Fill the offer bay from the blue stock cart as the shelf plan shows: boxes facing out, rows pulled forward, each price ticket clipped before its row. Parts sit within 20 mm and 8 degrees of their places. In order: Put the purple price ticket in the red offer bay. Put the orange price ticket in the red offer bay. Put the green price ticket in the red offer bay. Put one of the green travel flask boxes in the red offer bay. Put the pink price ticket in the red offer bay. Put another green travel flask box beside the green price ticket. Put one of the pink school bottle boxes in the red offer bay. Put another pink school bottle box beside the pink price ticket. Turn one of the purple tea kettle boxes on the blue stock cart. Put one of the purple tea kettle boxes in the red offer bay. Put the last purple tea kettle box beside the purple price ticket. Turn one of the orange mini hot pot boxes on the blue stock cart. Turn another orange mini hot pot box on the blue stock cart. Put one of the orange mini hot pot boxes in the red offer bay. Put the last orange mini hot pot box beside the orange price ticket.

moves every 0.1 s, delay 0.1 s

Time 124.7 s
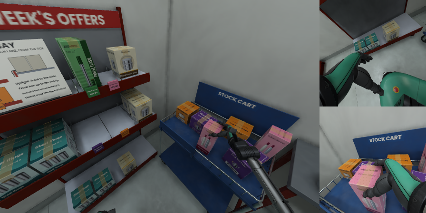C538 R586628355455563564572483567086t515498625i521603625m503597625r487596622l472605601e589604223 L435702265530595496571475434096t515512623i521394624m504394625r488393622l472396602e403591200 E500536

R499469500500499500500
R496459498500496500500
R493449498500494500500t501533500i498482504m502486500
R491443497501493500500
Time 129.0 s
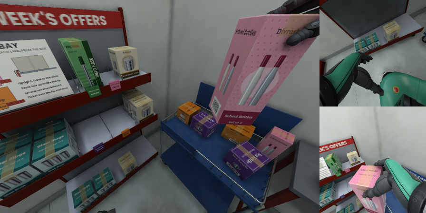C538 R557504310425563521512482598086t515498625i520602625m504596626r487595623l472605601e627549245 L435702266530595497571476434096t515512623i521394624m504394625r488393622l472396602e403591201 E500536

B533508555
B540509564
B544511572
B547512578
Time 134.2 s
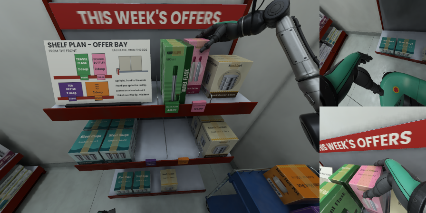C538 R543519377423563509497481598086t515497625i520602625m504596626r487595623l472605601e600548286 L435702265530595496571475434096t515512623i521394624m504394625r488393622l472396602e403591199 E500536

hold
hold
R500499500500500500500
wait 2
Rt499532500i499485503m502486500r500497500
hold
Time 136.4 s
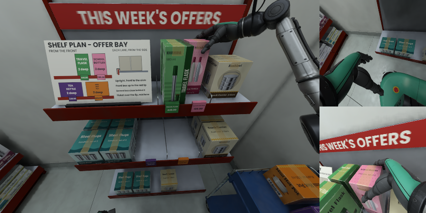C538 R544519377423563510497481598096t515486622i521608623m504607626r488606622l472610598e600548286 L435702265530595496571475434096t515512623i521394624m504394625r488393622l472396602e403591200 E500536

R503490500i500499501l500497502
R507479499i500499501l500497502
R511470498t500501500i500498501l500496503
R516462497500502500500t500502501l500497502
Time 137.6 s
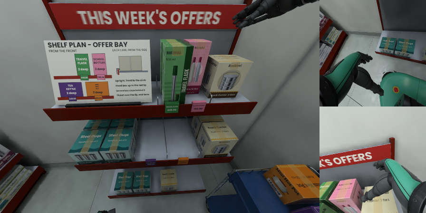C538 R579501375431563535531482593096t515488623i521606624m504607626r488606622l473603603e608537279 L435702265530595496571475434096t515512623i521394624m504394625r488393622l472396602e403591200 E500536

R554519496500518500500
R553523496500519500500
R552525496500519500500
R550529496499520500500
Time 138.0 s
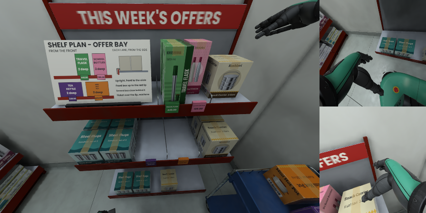C538 R600509374442563552553482583096t515488623i521606624m504607626r488606622l473603603e617541268 L435702265530595496571475434096t515512623i521394624m504394625r488393622l472396602e403591200 E500536

R547531496499520500500
R542535495500520500500
R538537495500520499500
R532540494499520500500e511498471
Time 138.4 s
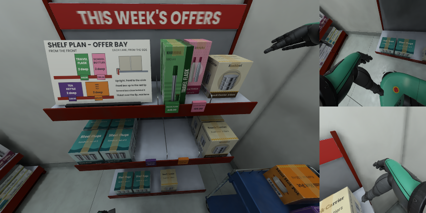C538 R619521373458563566574482565096t515488623i521606624m504607626r488606622l473603603e623544256 L435702265530595496571475434096t515512623i521394624m504394625r488393622l472396602e403591200 E500536

R526542494499520500500
R518546494500521500500
R510549494500521500500
R501550494499520500500
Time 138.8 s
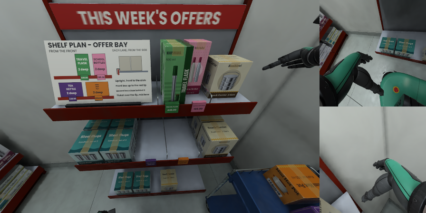C538 R630539371478563575589482542096t515488623i521606624m504607626r488607622l473603603e627544246 L435702265530595496571475434096t515512623i521394624m504394625r488393622l472396602e403591200 E500536

R493551494499518500500
R489543495500515500500
R490533496500511501500
R493518497500507501500
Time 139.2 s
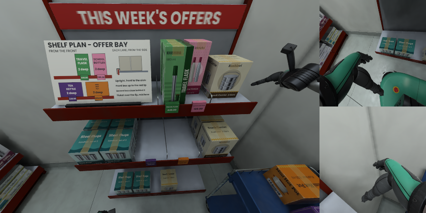C538 R628557368496563578596482520096t515488623i521606624m504607626r488607622l473603603e627547245 L435702265530595496571475434096t515512623i521394624m504394625r488393622l472396602e403591200 E500536

R497508499
R499502500
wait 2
B500500499
B497499493
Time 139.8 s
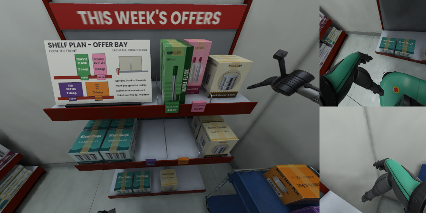C538 R627561368499563578597482516096t515488623i521606624m504607626r488607622l473603603e626549246 L435702265530595496571475434096t515512623i521394624m504394625r488393622l472396602e403591200 E500536

B493497483
B488495471
B484493459
B479492447
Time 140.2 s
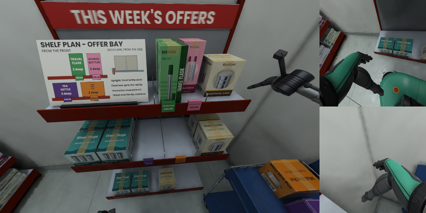C538 R627561368499563577597482516096t515488623i521606624m504607626r488607622l473603603e627549245 L435702264530595496571475434096t515512623i521394624m504394625r488393622l472396602e404591199 E500536

B476490437
B472489430
B470488423
B467488418
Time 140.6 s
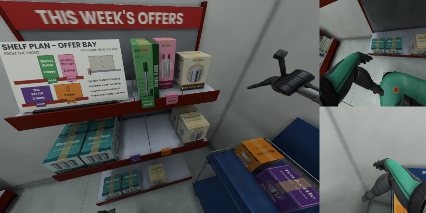C538 R627561368499563578597482516096t515488623i521606624m504607626r488607622l473603603e626549246 L435702265530595496571475434096t515512623i521394624m504394625r488393622l472396602e403591199 E500536

B467488415
B466488414
B467488415
B467487418
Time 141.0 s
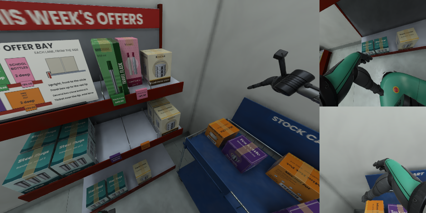C538 R627561368498563578597482516096t515488623i521606624m504607626r488607622l473603603e626549246 L435702265530595496571475434096t515512623i521394624m504394625r488393622l472396602e403591200 E500536

B469488423
B472489429
B476491438
B480492448
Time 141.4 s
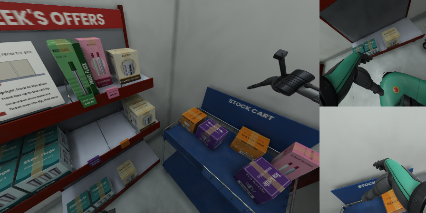C538 R627561368498563578597483516096t515488623i521606624m504607626r488607622l473603603e626549246 L435702265530595496571475434096t515512623i521394624m504394625r488393622l472396602e402591200 E500536

B484493459
B488495470
B493497482
hold
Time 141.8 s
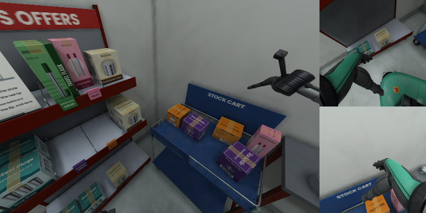C538 R627560368498563578597482516096t515488623i521606624m504607626r488607622l473603603e626549246 L435702265530595496571475434096t515512623i521394624m504394625r488393622l472396602e403591200 E500536

hold
hold
R503509496500505500500t500494497i500505497m500505497r500506497l499506496 B500500500
R507518489500510500500t500493497i500506497m500506497
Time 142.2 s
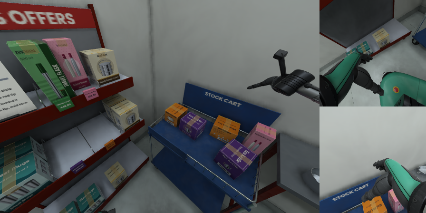C538 R627561368498563578597482516096t515488623i521606624m504607626r488607622l473603603e626549246 L435702265530595496571475434096t515512623i521394624m504394625r488393622l472396602e403591199 E500536

R510528484500515500500t500495497i500505497m500505497r500505497l500506496
R512532483500517500500l500505496
R512537483500519500500l500503498
R513538482499520500500l499503498
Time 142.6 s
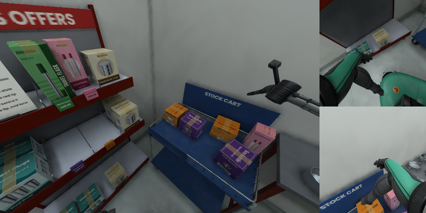C538 R631570363512563577598482499096t516482620i521611621m504612622r488612619l473607601e626552246 L435702265530595496571475434096t515512623i521394624m504394625r488393622l472396602e403591200 E500536

R513537482499520500500
R513536482500519500500
R513537482500519500500
R513536482500520500500l500501499e491517510
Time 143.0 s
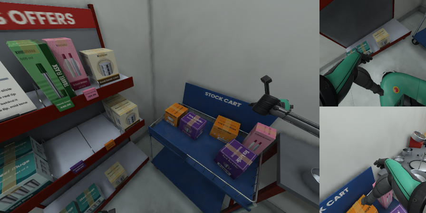C538 R637585355532563571595482473096t515482620i521612621m504612622r488613618l472609599e624558248 L435702265530595496571475434096t515512623i521394624m504394625r488393622l472396602e403591200 E500536

R513536483499520500500
R513536483499520500500l500502499
R512537483499519501500l499503498
R512534484500518500500
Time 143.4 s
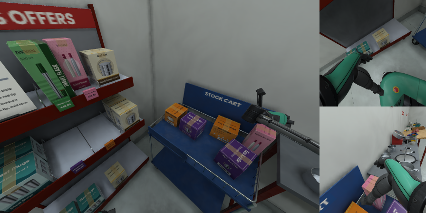C538 R643599348550563559584482449096t515482620i521612621m504612622r488613618l472608600e620565252 L435702265530595496571475434096t515512623i521394624m504394625r488393622l472396602e403591200 E500536

R510526487500515500500l500500499
R507519491500511500500l500499500
R504509495
hold
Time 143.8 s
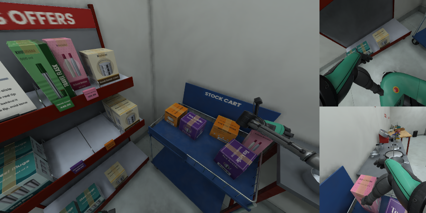C538 R648610342561563548571483432096t515482620i521612621m504612622r488613618l472610598e615572256 L435702265530595496571475434096t515512623i521394624m504394625r488393622l472396602e403591200 E500536

hold
R500500500
hold
R501504502
R505511504
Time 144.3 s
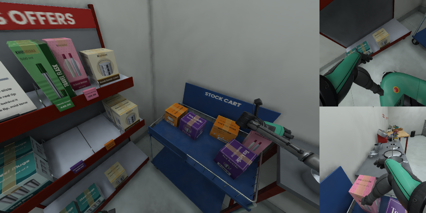C538 R648611342561563547570483431096t515482620i521612621m504612622r488613618l472610598e615572256 L435702265530595496571475434096t515512623i521394624m504394625r488393622l472396602e403591200 E500536

R508518506
R509521507
R509521508
R509521507
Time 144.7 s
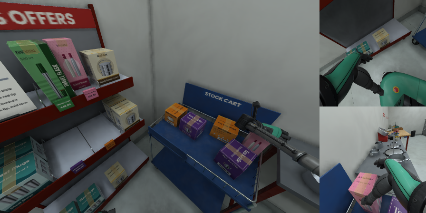C538 R651617344561563547570483431096t515482620i521612621m504612622r488613618l472610598e612575258 L435702265530595496571475434096t515512623i521394624m504394625r488393622l472396602e403591200 E500536

R509520506e491504510
R507518506499500500500e491503510
R506515506
R504513505
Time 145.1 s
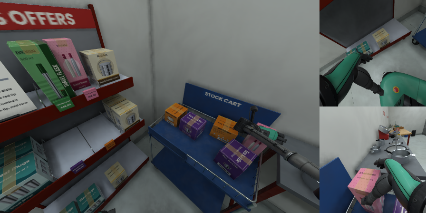C538 R655626346562563547570483431096t515482620i521612621m504612622r488613618l472610598e608577262 L435702265530595496571475434096t515512623i521394624m504394625r488393622l472396602e403591200 E500536

R503508503
R502503501
hold
hold
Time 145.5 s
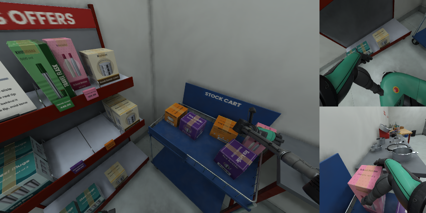C538 R656629348562564547570482431096t516482620i521612621m504612622r488613618l472610598e606578264 L435702265530595496571475434096t515512623i521394624m504394625r488393622l472396602e403591200 E500536

Rt499499500
hold
R501501500
hold
R501501500t499501500
hold
Rt499502500
hold
Rt500501500i500496503m500495503r500495503l500495504
Rt500499500
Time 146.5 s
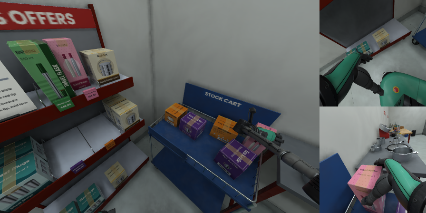C538 R656629348561564547570482431096t515482620i521612621m504612622r488613618l472610598e606578264 L435702265530595496571475434096t515512623i521394624m504394625r488393622l472396602e403591200 E500536

Ri500493503m500495502r500495503l500495504
Ri500492503m500494501r500495501l500497502
Ri500498501m500495501r500494500l500497502
hold
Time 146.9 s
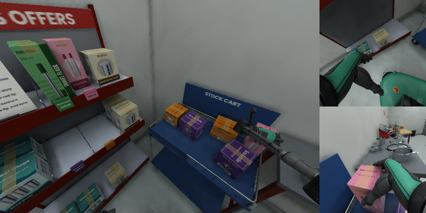C538 R656629348562564546570482431096t515481619i522605624m504605625r488605622l472604603e606578264 L435702265530595496571475434096t515512623i521394624m504394625r488393622l472396602e403591200 E500536

Rm500495500r500495500
Rr500494500l501497502
Rm500496500r500494500l501496502
Rm500495500r500495500
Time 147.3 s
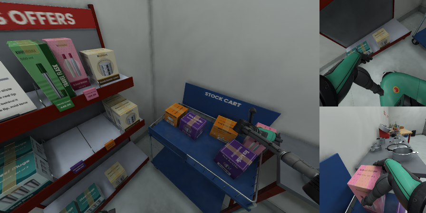C538 R656629348561564546570482431096t515481619i522607624m504600625r488598621l472601604e606578264 L435702265530595496571475434096t515512623i521394624m504394625r488393622l472396602e403591200 E500536

Rm500495500r500494500l500498501
Rm500495500r500494500l500498501
Rm500495500r500494500l500498501
Rm501500500r500502500
Rt500514504i499492502m500497500r500503500
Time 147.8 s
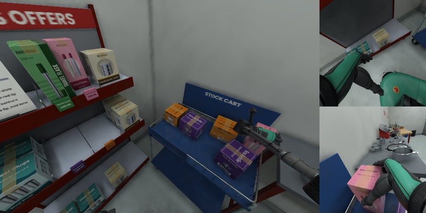C538 R656629348561564546570482431096t516480619i522607624m504594625r488592621l472597606e606578264 L435702265530595496571475434096t515512623i521394624m504394625r488393622l472396602e403591200 E500536

Rt499528506i499485504m500494500
Rt500537505i499479505m500489500
Rt500529503i499479504m500488499r500498501
Rt500527502i498477504m500486498r500494501l500498501
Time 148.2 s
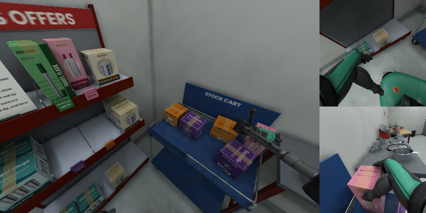C538 R656629348562564546570482431089t515493623i522603625m504593626r488595621l472597606e606578264 L435702265530595496571475434096t515512623i521394624m504394625r488393622l472396602e403591200 E500536

hold
Rt500527502m500485498
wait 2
R500493500
R500485500
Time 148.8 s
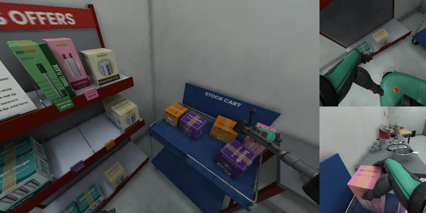C538 R656629348562564546570482431087t515494623i522600626m504592625r488592622l472595607e606578264 L435702265530595496571475434096t515512623i521394624m504394625r488393622l472396602e403591200 E500536

R501476500
R502471501501499500500
R503462502501494500500
R505453503501489500500
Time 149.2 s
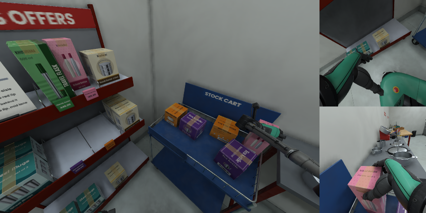C538 R656620348561564547571482432087t514494623i521600626m503592625r487592622l472595607e609576262 L435702265530595496571475434096t515512623i521394624m504394625r488393622l472396602e403591200 E500536

R505446504500486500500e528471478
R502444506500484500500t502526502m501486499r500496500e526468479
R496444509500482499500
R489446511500481500500
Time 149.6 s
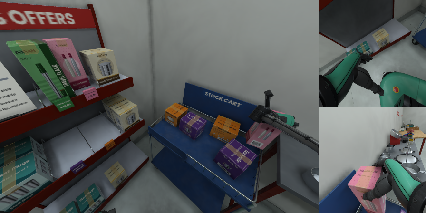C538 R657599351550564558583483448087t514494623i521600626m503592626r487592622l472595607e619565254 L435702265530595496571475434096t515512623i521394624m504394625r488393622l472396602e403591200 E500536

R481450512500481500500
R474453513501481500500i499482503r501498500
R466459513501480500500
R462463513501480500500
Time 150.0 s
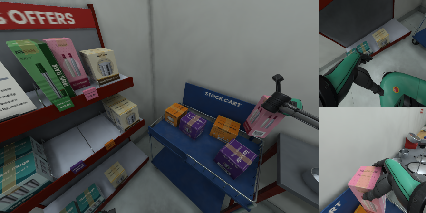C538 R648580356533564570594482471087t515494623i522600626m503592626r487591622l472595607e624556248 L435702265530595496571475434096t515512623i521394624m504394625r488393622l472396602e403591199 E500536

R460469512500480500500
R462473511500480500500
R465476509500480500500t501525502i498481503m502486499r500497500
R471477506501481500500
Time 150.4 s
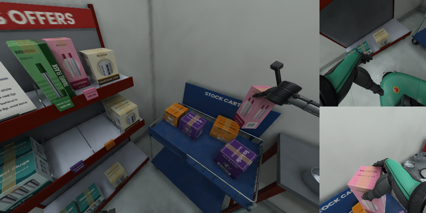C538 R632569361513564576598482498087t515494623i522600626m503592626r488592622l472594607e626551245 L435702265530595496571475434096t515512623i521394624m504394625r488393622l472396602e403591199 E500536

R480478503501481500500
R488480500501483500500
R494484499500487500500
R497489499500491500500
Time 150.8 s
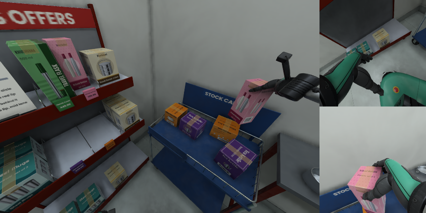C538 R623561362494563577596482522087t515493623i521600626m503592626r487591622l472594607e628545240 L435702265530595496571475434096t515512623i521394624m504394625r488393622l472396602e403591199 E500536

R499494499
R500497499
hold
Rt501524502i498482503r500498500
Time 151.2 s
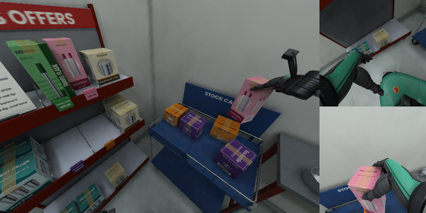C538 R623559362490564576595482527087t515493623i521600626m503592626r487591622l472594607e629541237 L435702265530595496571475434096t515512623i521394624m504394625r488393622l472396602e403591199 E500536

hold
R500499500 B501501503
B504505513
B508510528
R497499502500499500500 B512516544
B515521557
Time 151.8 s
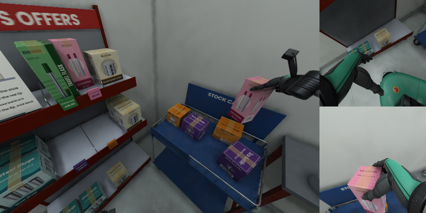C538 R623559362490563577595482527087t515493623i521600626m503592626r487591622l472594607e628541238 L435701265530595497571476434096t515512623i521394624m504394625r488393622l472396602e402591200 E500536

B518526568
B520528575
B520530579
B520530580
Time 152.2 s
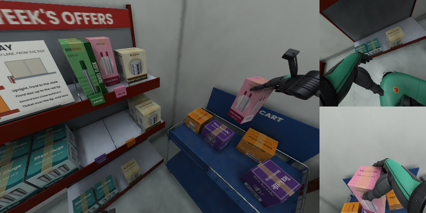C538 R623559362489564576594482528087t515493623i521600626m503592626r487591622l472594607e629541237 L435702265530595496571475434096t515512623i521394624m504394625r488393622l472396602e403591199 E500536

B520529577
B519526570
B516523560
B513518548
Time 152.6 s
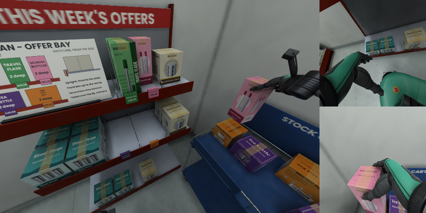C538 R623559362489564576594482528087t515493623i521600626m503592626r487591622l472594607e629541237 L435702264530595496571475434096t515512623i521394624m504394625r488393622l472396602e403591199 E500536

B509512534
B505506518
hold
hold
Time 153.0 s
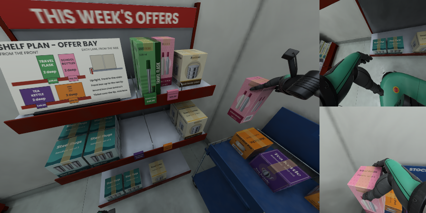C538 R623559362490564576594482528087t515493623i521600626m503592626r487591622l472594607e629541237 L436702264530595496571475434096t515512623i521394624m504394625r488393622l472396602e404591199 E500536

hold
hold
hold
R488492500500496500500
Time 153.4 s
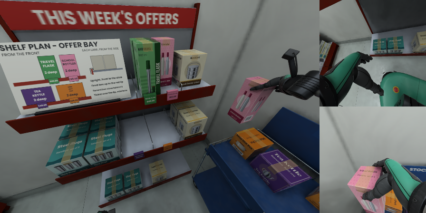C538 R623559362489564576594482528087t515493623i521600626m503592626r487591622l472594607e628541237 L435702265530595496571475434096t515512623i521394624m504394625r488393622l472396602e403591200 E500536

R478485498500492500500t499524502r501497501
R469479491501486500500
R464480483500482500500
R462480478500480500500
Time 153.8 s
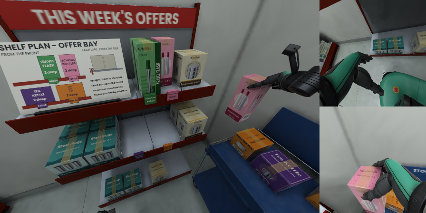C538 R615555361482564575591482537087t514493623i521600626m503592626r488591623l472594607e629539236 L435702265530595496571475434096t515512623i521394624m504394625r488393622l472396602e403591199 E500536

R462482477500480500500
R463482478501480500500
R464483479501479500500
R464482480500479500500
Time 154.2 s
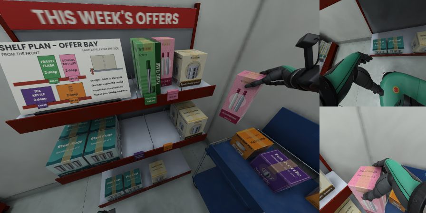C538 R599548352463564568578482560087t514493623i521600626m503591626r488591623l472594607e629526226 L435702265530595496571475434096t515512623i521394624m504394625r488393622l472396602e403591200 E500536

R464482481500480500500
R463481482500480500500
R463481483501479500500t501524502i498483503r500498500
R462480485501479500500
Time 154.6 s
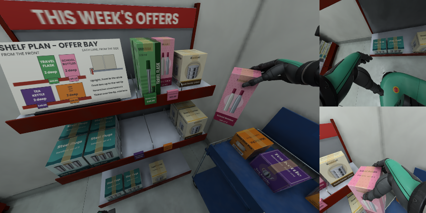C538 R584541344446564555558482579087t514493623i521600626m503591626r488591623l472594607e626518219 L435702265530595496571475434096t515512623i521394624m504394625r488393622l472396602e403591200 E500536

R462479488501480500500
R462478491500480500500
R461478493500479501500
R460477495500479501500
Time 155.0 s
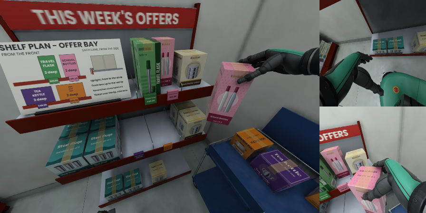C538 R569533339433564538535481592088t514493623i521601626m503591626r488591623l472594607e627520221 L435702265530595496571475434096t515512623i521394624m504394625r488393622l472396602e403591200 E500536

R461476498500480501500e503564561
R461475502500481501500
R457472507500480500500
R454470512500480500500
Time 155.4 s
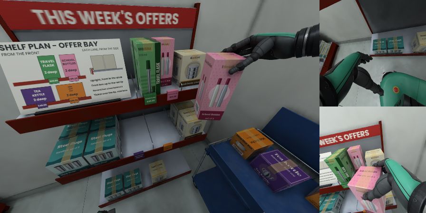C538 R553524337425563518508482598088t514493623i521601626m503591626r488591623l472594607e628543243 L435702265530595496571475434096t515512623i521394624m504394625r488393622l472396602e403591200 E500536

R452467516501481500500
R456468520501483500500
R462469523501485500500
R471475520500489500500
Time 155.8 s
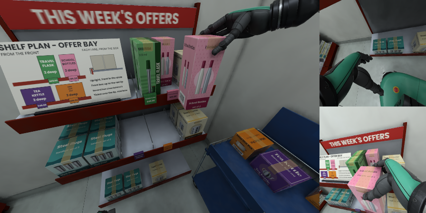C538 R535512342423564498482481597088t514493623i521601626m503591626r488591623l472594607e613548273 L435702265530595496571475434096t515512623i521394624m504394625r488393622l472396602e403591199 E500536

R480482514500493501500
R491491507
R498496502
hold
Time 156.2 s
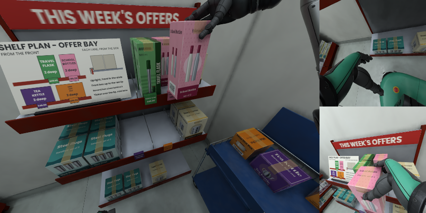C538 R526505348424564488471482594088t514493623i521601626m503591626r488591623l472594607e602543284 L435702264530595496571475434096t515512623i521394624m504394625r488393622l472396602e403591199 E500536

hold
hold
hold
hold
R499499500
